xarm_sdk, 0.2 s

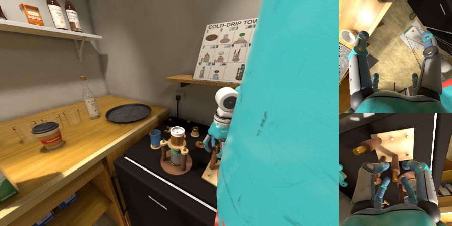R 151 -477 117, 0 0 -100, 86 52 0, 40, tips 0 -26 123, 27 0 123, 0 26 123, -26 0 123. L 477 103 428, 0 0 -100, 0 -100 0, 126, tips 0 73 123, 73 0 123, 0 -73 123, -73 0 123. Base. Head -58 25. Camera 125 -78 445, 48 -77 -42, -85 -53 0
right.set_servo_cartesian([151.3, -477.0, 116.8, -179.9, 0.1, 121.2])
right.set_gripper_position(266)
right.move_thumb(0.0, -26.4, 123.4)
right.move_index(26.7, 0.0, 123.3)
right.move_middle(0.0, 26.5, 123.1)
right.move_ring(-26.2, 0.0, 123.2)
left.set_servo_cartesian([477.4, 103.1, 428.1, 180.0, 0.1, 0.0])
left.set_gripper_position(850)
left.move_thumb(0.0, 72.7, 123.1)
left.move_index(72.8, 0.0, 123.1)
left.move_middle(0.0, -72.8, 123.1)
left.move_ring(-72.8, 0.0, 123.1)
base.move(0.0, 0.0, 0.0)
head.move(-57.9, 25.0)

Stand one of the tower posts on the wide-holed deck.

right.set_servo_cartesian([151.0, -477.6, 105.6, -179.9, 0.2, 121.2])
right.set_gripper_position(264)
right.move_index(27.1, 0.0, 123.4)
right.move_middle(0.0, 26.4, 123.1)
right.move_ring(-26.5, 0.0, 123.3)
left.set_servo_cartesian([477.6, 103.0, 428.0, 180.0, 0.0, 0.0])
base.move(0.2, 0.0, 0.0)
